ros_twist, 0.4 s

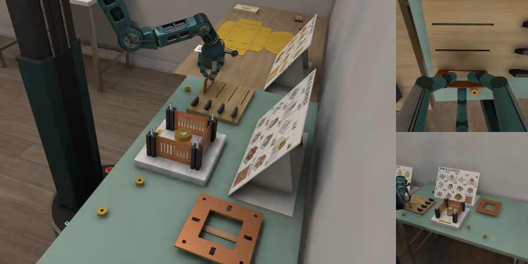R 434 286 82, 0 0 -100, -55 -84 0, 25, tips 0 -20 153, 18 11 152, -18 10 152. Base. Camera 761 -937 768, -23 75 -62, 94 33 5

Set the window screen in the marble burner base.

twist: {linear: {x: 0.000, y: 0.000, z: 0.000}, angular: {x: 0.00, y: 0.00, z: 0.00}}
gripper: {position: 0.016}
thumb: {thumb_x: 0.000, thumb_y: 0.015, thumb_z: -0.003}
index: {index_x: -0.008, index_y: -0.005, index_z: 0.000}
middle: {middle_x: 0.011, middle_y: -0.005, middle_z: 0.000}
cmd_vel: {linear: {x: 0.000, y: 0.000}, angular: {z: 0.000}}
